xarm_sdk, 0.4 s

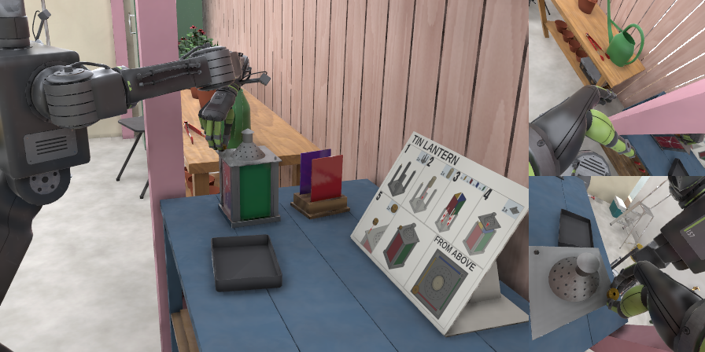R 487 -91 990, -1 1 -100, -94 -35 1, 17, tips 17 30 125, 23 63 125, 6 61 125, -10 43 56, -22 42 51. L 328 325 1131, 31 -83 -46, -79 -49 37, 96, tips 15 12 123, 21 -106 124, 4 -106 125, -13 -107 122, -28 -104 102. Base. Camera -404 -1237 1427, 63 69 -34, 74 -67 0
right.set_servo_cartesian([486.6, -90.9, 990.3, 179.7, 0.6, -69.8])
right.set_gripper_position(155)
right.move_thumb(17.3, 29.8, 124.5)
right.move_index(23.4, 63.2, 124.9)
right.move_middle(6.4, 61.3, 124.7)
right.move_ring(-10.5, 43.3, 55.6)
right.move_little(-22.1, 42.1, 51.0)
left.set_servo_cartesian([327.7, 325.1, 1130.9, 141.6, -53.8, -25.3])
left.set_gripper_position(850)
left.move_thumb(15.0, 12.0, 123.1)
left.move_index(21.1, -105.6, 124.2)
left.move_middle(4.0, -106.2, 125.3)
left.move_ring(-12.6, -106.9, 121.5)
left.move_little(-28.2, -104.4, 102.2)
base.move(0.0, 0.0, 0.0)

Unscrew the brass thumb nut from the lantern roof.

right.set_servo_cartesian([487.1, -92.1, 990.4, 180.0, -0.4, -70.3])
right.set_gripper_position(25)
right.move_thumb(15.9, 38.0, 122.5)
right.move_index(23.4, 60.2, 123.9)
right.move_middle(6.4, 59.5, 123.8)
right.move_ring(-10.7, 43.6, 55.4)
right.move_little(-21.7, 42.1, 51.1)
left.set_servo_cartesian([327.8, 324.6, 1131.6, 141.8, -53.9, -25.5])
base.move(-0.2, 0.1, 0.0)
